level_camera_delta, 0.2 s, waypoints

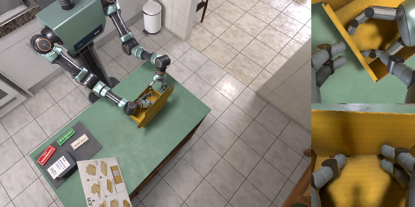R -22 1230 598, 66 49 57, 70 -15 -70, 50, tips 0 -34 145, 12 33 147, -12 33 147. L -7 1143 616, -17 94 -31, -93 -25 -25, 49, tips 0 33 145, 12 -33 146, -12 -33 146. Base. Camera 1251, -1 91 41, 100 1 0

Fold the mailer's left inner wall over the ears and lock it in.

R500510503498500500506t500494501i500501501m500500500 L501501499497519495501t500500500i500500500m500500500 B500500500
